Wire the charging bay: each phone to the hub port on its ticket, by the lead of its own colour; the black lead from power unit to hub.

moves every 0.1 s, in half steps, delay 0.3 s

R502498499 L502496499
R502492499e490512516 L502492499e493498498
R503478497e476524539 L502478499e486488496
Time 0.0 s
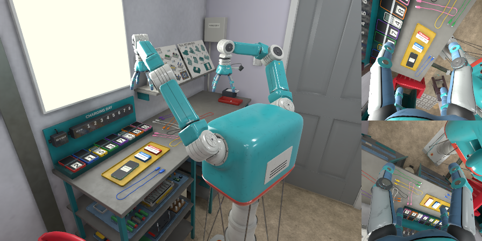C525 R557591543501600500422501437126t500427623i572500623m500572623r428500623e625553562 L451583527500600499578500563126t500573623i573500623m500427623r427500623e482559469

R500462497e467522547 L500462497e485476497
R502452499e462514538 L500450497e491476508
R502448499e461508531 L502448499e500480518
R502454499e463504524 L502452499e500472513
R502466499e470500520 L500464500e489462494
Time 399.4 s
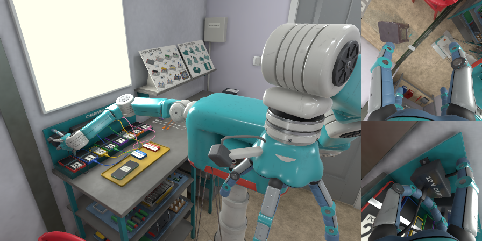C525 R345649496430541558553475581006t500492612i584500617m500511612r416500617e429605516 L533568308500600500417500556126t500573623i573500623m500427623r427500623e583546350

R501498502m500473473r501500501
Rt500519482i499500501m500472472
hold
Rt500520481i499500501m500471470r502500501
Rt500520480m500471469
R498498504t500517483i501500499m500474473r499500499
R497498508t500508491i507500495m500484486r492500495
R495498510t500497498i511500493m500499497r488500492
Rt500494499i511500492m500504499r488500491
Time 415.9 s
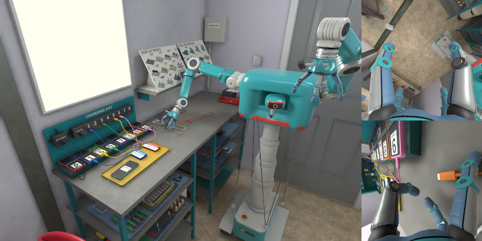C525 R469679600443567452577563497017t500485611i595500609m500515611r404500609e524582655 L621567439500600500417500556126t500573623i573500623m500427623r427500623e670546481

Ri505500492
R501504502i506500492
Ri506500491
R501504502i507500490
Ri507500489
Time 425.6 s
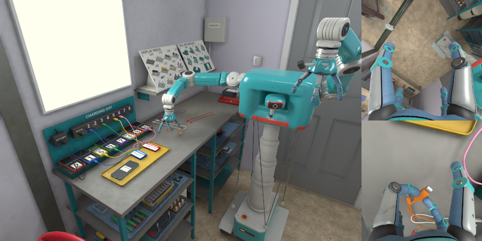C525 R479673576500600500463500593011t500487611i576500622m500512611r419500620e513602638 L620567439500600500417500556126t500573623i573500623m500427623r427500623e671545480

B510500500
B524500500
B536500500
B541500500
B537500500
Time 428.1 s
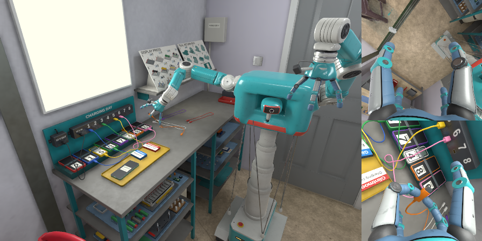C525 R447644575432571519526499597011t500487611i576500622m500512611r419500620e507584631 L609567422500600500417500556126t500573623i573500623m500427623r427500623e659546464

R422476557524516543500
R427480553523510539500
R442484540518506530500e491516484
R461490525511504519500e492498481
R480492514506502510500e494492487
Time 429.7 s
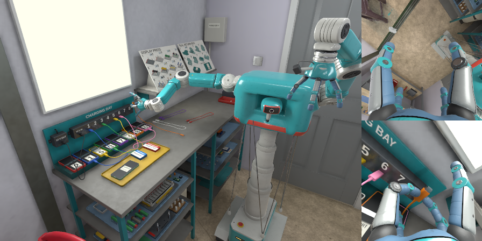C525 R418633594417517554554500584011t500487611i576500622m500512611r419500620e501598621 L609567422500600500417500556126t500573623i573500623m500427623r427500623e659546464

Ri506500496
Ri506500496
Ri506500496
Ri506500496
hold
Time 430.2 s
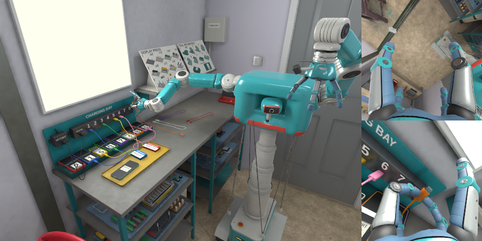C525 R418634594417517554554500584011t500487611i585500617m500512611r420500620e501598621 L609567422500600500417500556126t500573623i573500623m500427623r427500623e659546464

hold
hold
R500496503
R491498508503500503500e499490490
R479500515504502505500e497492487
R472502519504502507500e496492480
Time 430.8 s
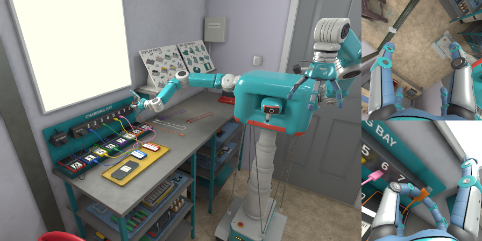C525 R418634594417517554554500584011t500487611i591500612m500512611r420500620e501598621 L609567422500600500417500556126t500573623i573500623m500427623r427500623e659546464

R469506522505500509500e495492478
R470502520505500509500e495492475
R476498518507500508500e496494480
R482496516e495498485 L501498502
R483496514503500503500
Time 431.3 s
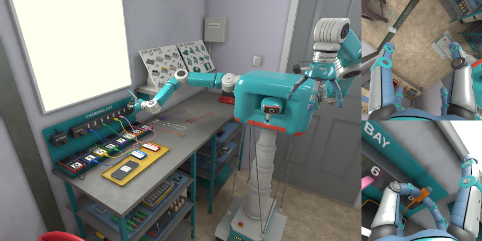C525 R411635599417510555555500583011t500487611i591500612m500512611r420500620e500596617 L609567422500600500417500556126t500573623i573500623m500427623r427500623e659545464

R485498513i505500496r497500498
R486500515r497500498
R488504513r498500498
R491506511i502500498r498500498
R497506508i502500498r498500498
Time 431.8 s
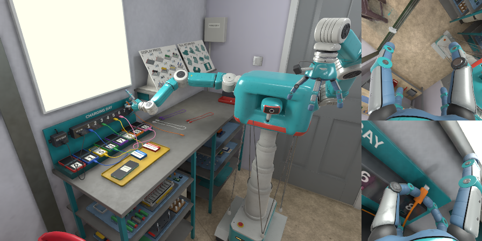C525 R406635602417507555555500584011t500487611i594500611m500512611r414500617e499596613 L609568422500600500417500556126t500573623i573500623m500427623r427500623e659546464

R498504507i502500498r498500498
hold
hold
R498500504
hold
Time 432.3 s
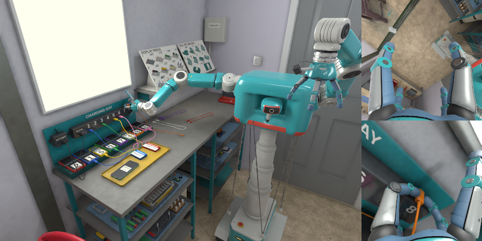C525 R405636603417506555555500583011t500487611i597500607m500512611r411500615e499597612 L609568422500600500417500556126t500573623i573500623m500427623r427500623e659546464

hold
hold
hold
hold
hold
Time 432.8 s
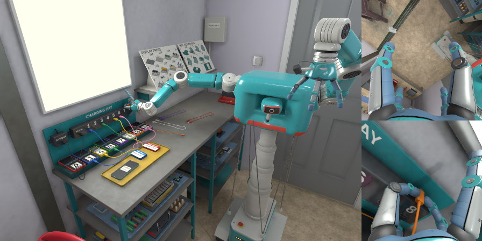C525 R405636603417506555555500583011t500487611i598500607m500512611r411500615e499598612 L609568422500600500417500556126t500573623i573500623m500427623r427500623e659546464

hold
hold
hold
Rt500503498i498500502m500495497r493500494
Rt500508495i496500503m500488492r495500496
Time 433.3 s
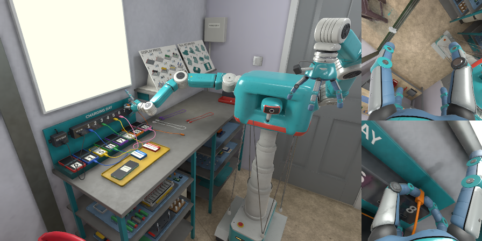C525 R405636603417506555555500583011t500487611i598500607m500512611r411500615e499598612 L609568422500600500417500556126t500573623i573500623m500427623r427500623e659546464

Rt500513491i495500504m500481485r498500499
R500500503t500514489i495500504m500480483r502500502
R506498500499500498500i495500504r504500503
R513496497497500497500i495500504r505500503
R527496485493500492500i495500504
R537498476490500488500i494500504r502500501
R542508475488500484500
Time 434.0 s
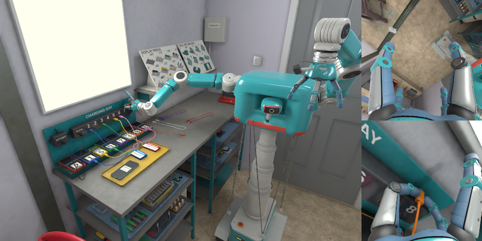C525 R405636603417506555555500583011t500488611i592500612m500512611r411500615e499597612 L609568422500600500417500556126t500573623i573500623m500427623r427500623e659546464

R539520477487500479500i494500503
R525534483485500479500i494500503
R516542491486500480500
R507538496491500487500
R501524502495500494500i497500502
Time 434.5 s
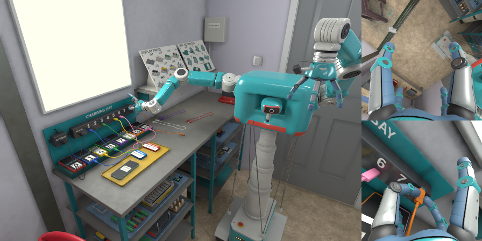C525 R414639597419522554555500584011t500488611i584500617m500512611r419500620e500593616 L609568422500600500417500556126t500573623i573500623m500427623r427500623e659546464

R500512503
hold
Ri497500502
hold
hold
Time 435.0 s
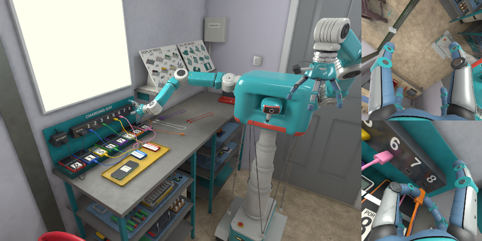C525 R416648596421534552555501583011t500488611i579500620m500512611r419500620e500594615 L609568422500600500417500556126t500573623i573500623m500427623r427500623e659546464

hold
R495496504498498494500
R490496506495498491500
R489496509496500493500
R491498508
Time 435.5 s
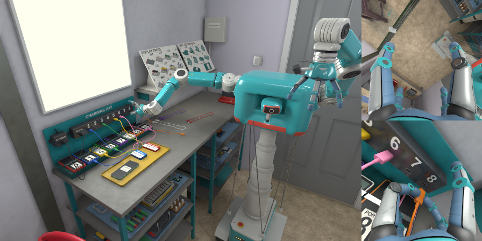C525 R416648596421534552555501583011t500488611i576500622m500512611r419500620e500594615 L609568422500600500417500556126t500573623i573500623m500427623r427500623e659546464

R491498508
R492498507
R495498507
R495498507
hold
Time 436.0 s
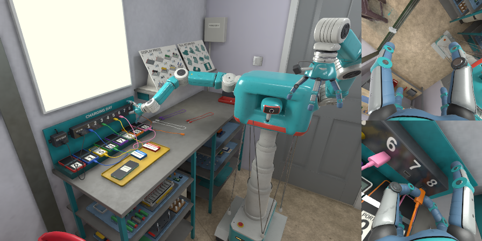C525 R413648598423539550555500584011t500488611i576500622m500512611r419500620e500594616 L609568422500600500417500556126t500573623i573500623m500427623r427500623e659546464

R495496507
hold
hold
hold
hold
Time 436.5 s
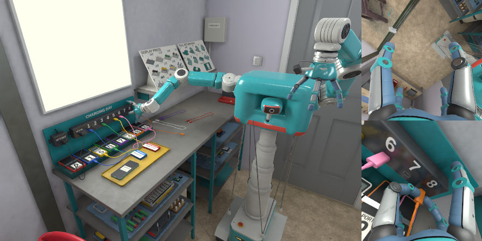C525 R413648598423539550554499584011t500488611i576500622m500512611r419500620e500594616 L609568422500600500417500556126t500573623i573500623m500427623r427500623e659546464

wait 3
R495498507
R492498507
R489498509
R488498510
R488498513
R489498512
R491498511
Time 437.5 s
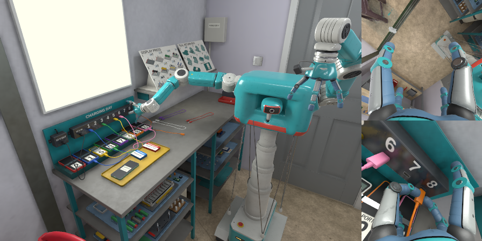C525 R412648598423539550554500584011t500488611i576500622m500512611r419500620e500594615 L610568422500600500417500556126t500573623i573500623m500427623r427500623e659546464

R492498509
R492498509
hold
Rt500507496i499500500m500488491
hold
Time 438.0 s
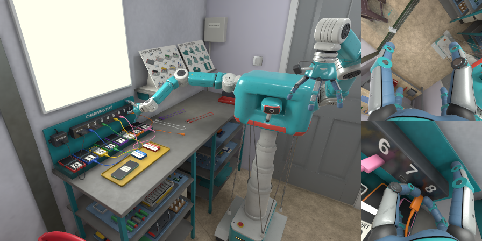C525 R410648600423539550555500584004t500490609i576500622m500508609r419500620e500595615 L609568422500600500417500556126t500573623i573500623m500427623r427500623e659546464

Rm500487491
Rt500496504i506500497m500504504r493500495
Rt500501504i521500486m500499504r484500488
hold
Rt500504501i515500490
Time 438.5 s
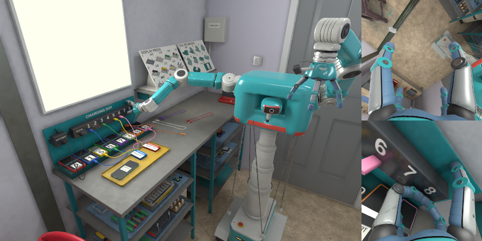C525 R409648600423539550555500584000t500494607i575500622m500503607r419500620e500595615 L609568422500600500417500556126t500573623i573500623m500427623r427500623e659546464

Rt500502499m500497498r495500496
R501496502t500500499i502500499m500499498
R507492499t500495499m500505499
R518484490497500497500t500491500m500510500
R530478482496500495500t500491500m500510500
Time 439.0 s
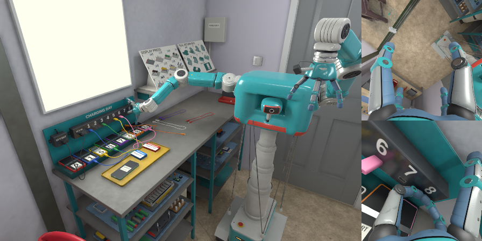C525 R409648600423539550554500584000t500494612i597500608m500505612r404500609e500595615 L609568422500600500417500556126t500573623i573500623m500427623r427500623e659546464

R543472473492500488500
R557466465486500480500
R570466456480500470500
R581472447473500460500
R588482446471496454500
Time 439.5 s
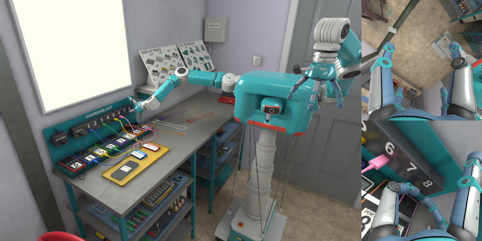C525 R416644596425544549555500584016t500485611i596500609m500514611r404500609e501591618 L609568422500600500417500556126t500573623i573500623m500427623r427500623e659546464

R589492447470492452500
R582500461476476457500
R571510478484458466500
R560520496489442475500
R552526505494430481500
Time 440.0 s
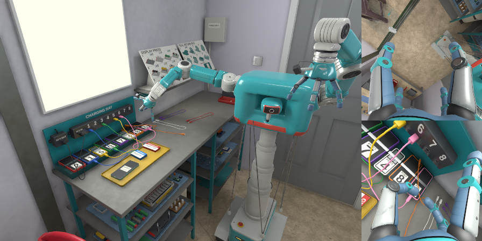C525 R438640582447578532552500586018t500484611i596500609m500515611r404500609e505581624 L609568422500600500417500556126t500573623i573500623m500427623r427500623e659546464

R549526508498424486500
R547520502500422487500
R543514495502422487500
R542508488504422489500
R542504488505422488500
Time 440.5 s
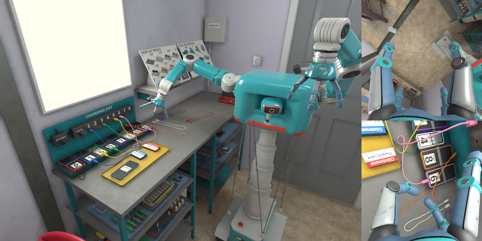C525 R455646579459591499498500600018t500484611i596500609m500515611r404500609e514572636 L609567422500600500417500556126t500573623i573500623m500427623r427500623e659546464

R543506495506420489500
R544510502509420492500e505504509
R544512512510420494500
R544514518510420494500
R544518523512420495500
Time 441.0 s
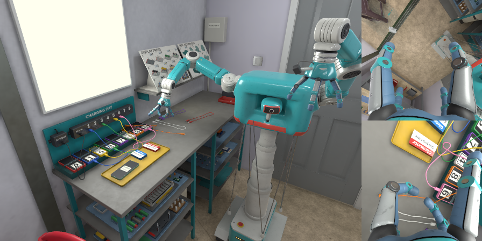C525 R467649576478595479431500572018t500484611i596500609m500515611r404500609e519569640 L609568422500600500417500556126t500573623i573500623m500427623r427500623e659546464

R544518523513420497500
R545518522513422500500
R545518522513420502500
R544518523514420504500
R544520523512422505500
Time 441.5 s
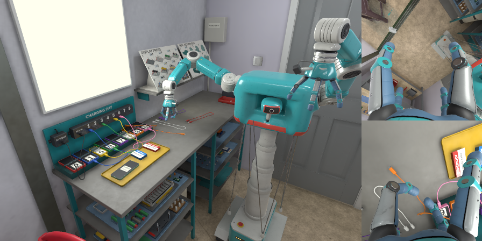C525 R480654581499598481400500506018t500484611i596500609m500515611r404500609e520569642 L609567422500600500417500556126t500573623i573500623m500427623r427500623e659546463

R545528522511422506500
R543544519508428506500
R539560514507434508500
R532560510505448506500
R522550507504464505500
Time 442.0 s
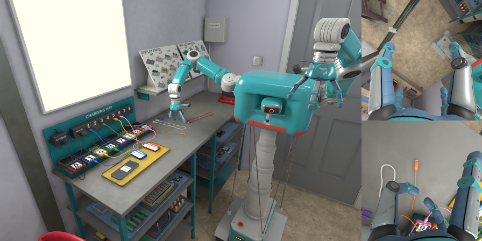C525 R492661587504600495423500436018t500484611i596500609m500515611r404500609e521568642 L609567422500600500417500556126t500573623i573500623m500427623r427500623e659546463

R514532504503480503500
hold
hold
hold
hold
